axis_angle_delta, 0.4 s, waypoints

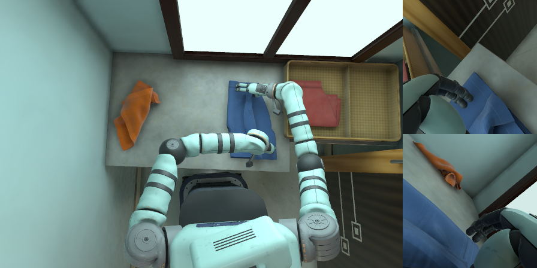R 575 -133 772, 14 38 -91, 31 86 41, 60, tips 13 3 105, 18 76 105, 3 76 105. L 326 -175 781, 2 23 -97, 10 97 23, 60, tips 13 -3 105, 17 -76 105, 4 -75 105. Base. Camera 268 73 1989, 11 -1 -99, -6 -100 0

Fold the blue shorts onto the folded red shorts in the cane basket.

right position: -0.4 -4.4 1.4; thumb: 0.0 0.0 0.0; index: 0.0 0.0 0.0; middle: 0.1 0.0 0.0
left position: -0.5 -5.1 1.4; gripper: 6.0; thumb: 0.0 0.0 0.0; index: 0.0 0.0 0.0; middle: 0.0 0.0 0.0
